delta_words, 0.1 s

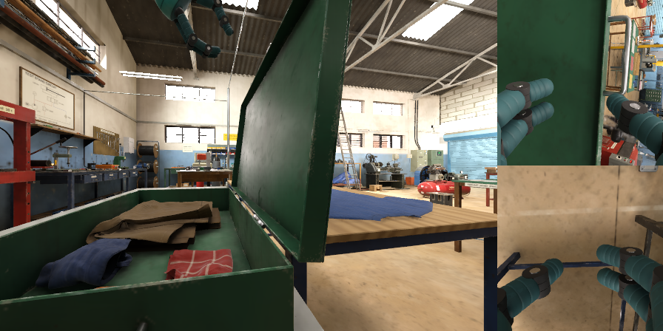R 439 165 155, 0 100 1, -98 0 -21, 29, tips 0 -23 145, 12 22 147, -12 23 146. L -67 -294 415, 73 48 48, 50 -86 11, 46, tips 0 32 145, 12 -31 147, -12 -31 147. Base. Head -12 0. Camera 204, 0 0 100, 100 0 0

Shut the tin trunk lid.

R right 0 close 1t500501500i500500500m500500500 L right 11 up 10 away 9 open 1t500500500i500500500m500500500 B500500500
